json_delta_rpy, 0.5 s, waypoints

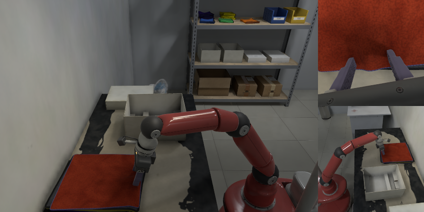R 644 190 787, 29 3 -96, 12 -99 0, 60. Camera 541 810 1453, 2 -86 -51, -100 -2 -1

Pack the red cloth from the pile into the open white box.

{"arm": {"position": {"x": -0.3, "y": -0.2, "z": 0.1}, "rotation": {"roll": 0.2, "pitch": 0.0, "yaw": 0.0}, "grip": 0.36}}
